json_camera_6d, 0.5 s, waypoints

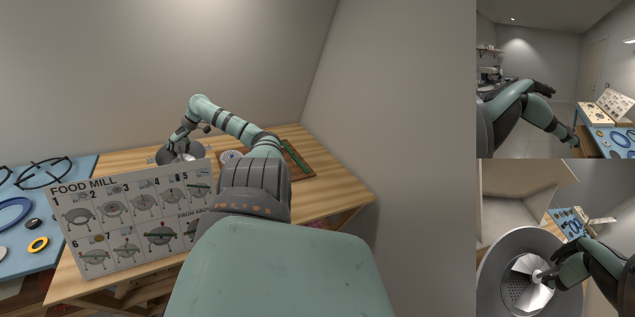R -233 -25 696, -7 73 68, -88 27 -38, 31, tips 12 18 104, 18 61 105, 3 62 105. L -420 200 -173, -62 -2 78, 77 -17 61, 81, tips 13 10 103, 18 -89 104, 3 -89 105. Base. Head -80 43. Camera 625, 3 -72 -69
{"right": {"position": [-0.233, -0.025, 0.696], "rotation": [0.464, 0.623, -0.630, -0.883, 0.272, -0.382], "gripper": 0.031, "thumb": [0.012, 0.018, 0.104], "index": [0.018, 0.061, 0.105], "middle": [0.003, 0.062, 0.105]}, "left": {"position": [-0.420, 0.200, -0.173], "rotation": [-0.119, -0.985, -0.122, 0.774, -0.169, 0.611], "gripper": 0.081, "thumb": [0.013, 0.010, 0.103], "index": [0.018, -0.089, 0.104], "middle": [0.003, -0.089, 0.105]}, "base": [0.000, 0.000, 0.000], "head": [-1.397, 0.754]}

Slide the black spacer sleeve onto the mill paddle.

{"right": {"position": [-0.233, -0.036, 0.686], "rotation": [0.464, 0.623, -0.630, -0.883, 0.272, -0.382], "gripper": 0.035, "thumb": [0.012, 0.016, 0.104], "index": [0.018, 0.063, 0.105], "middle": [0.003, 0.063, 0.105]}, "left": {"position": [-0.420, 0.200, -0.173], "rotation": [-0.119, -0.985, -0.122, 0.774, -0.169, 0.611], "gripper": 0.081, "thumb": [0.013, 0.010, 0.103], "index": [0.018, -0.089, 0.104], "middle": [0.003, -0.089, 0.105]}, "base": [0.000, 0.000, 0.000], "head": [-1.396, 0.754]}
